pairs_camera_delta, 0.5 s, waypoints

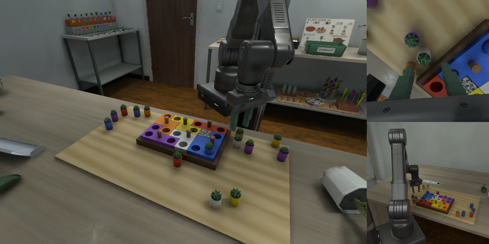R 188 9 620, -1 84 55, -90 23 -37, 43. Base. Camera 454, 0 -84 -54

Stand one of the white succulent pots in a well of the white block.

position x=+7 y=+56 z=+42 rotation rx=+0.1 ry=+0.4 rz=+0.3 | base forward=+0 left=+0 turn_left=+0.0
